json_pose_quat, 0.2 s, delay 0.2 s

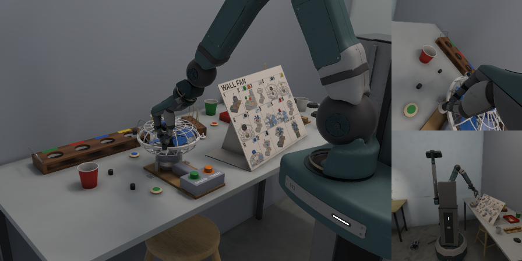R 268 -430 151, 0 0 -100, 41 -91 0, 0, tips 15 40 125, 17 52 125, 7 44 74. Base. Camera 672 505 580, -44 -82 -37, -88 47 2
{"arm": {"position": [0.268, -0.430, 0.151], "rotation": [0.002, 0.978, 0.209, 0.000], "gripper": 0.000, "thumb": [0.015, 0.040, 0.125], "index": [0.017, 0.052, 0.125], "middle": [0.007, 0.044, 0.074]}, "base": [0.000, 0.000, 0.000]}

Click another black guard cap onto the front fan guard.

{"arm": {"position": [0.268, -0.430, 0.133], "thumb": [0.018, 0.066, 0.113], "index": [0.022, 0.026, 0.112], "middle": [0.007, 0.044, 0.071]}}
